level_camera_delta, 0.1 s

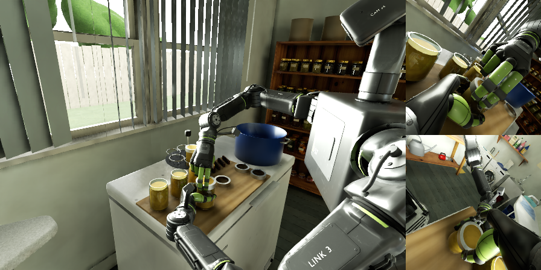R 28 419 674, 0 100 0, -22 0 -98, 65, tips 16 7 125, 24 87 125, 6 86 125, -10 42 56, -22 42 51. L 30 463 675, 74 22 63, 65 1 -76, 59, tips 15 -10 125, 21 -84 125, 4 -85 125, -12 -85 122, -28 -82 109. Base. Camera 527, 1 34 94, 100 -4 0

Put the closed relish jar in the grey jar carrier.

R500501502501535500485t501528496i499486499m500482497r500500500l500500500 L500500499500500500485t501463492i500519497m500513498r500505500l500502500 B500500500
